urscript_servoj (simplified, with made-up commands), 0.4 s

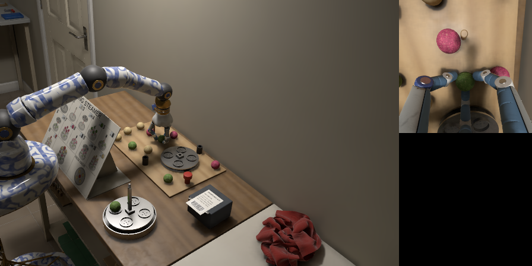R joints 10 62 9 56 -4 58 36, 692 -44 892, 7 8 -99, 77 -64 1, 34, tips 0 -26 146, 21 12 146, -21 12 146. Torso joints 577. Base. Camera -181 -1222 1861, 58 62 -53, 77 -64 9
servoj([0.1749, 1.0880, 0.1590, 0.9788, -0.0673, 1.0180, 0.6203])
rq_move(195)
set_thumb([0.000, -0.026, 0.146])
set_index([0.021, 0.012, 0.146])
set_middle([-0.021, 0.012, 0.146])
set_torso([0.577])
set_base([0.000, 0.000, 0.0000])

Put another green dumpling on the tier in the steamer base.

servoj([0.1929, 1.0477, 0.1609, 1.0163, -0.0645, 1.0219, 0.6076])
rq_move(223)
set_thumb([0.000, -0.022, 0.146])
set_index([0.018, 0.010, 0.146])
set_middle([-0.016, 0.010, 0.145])
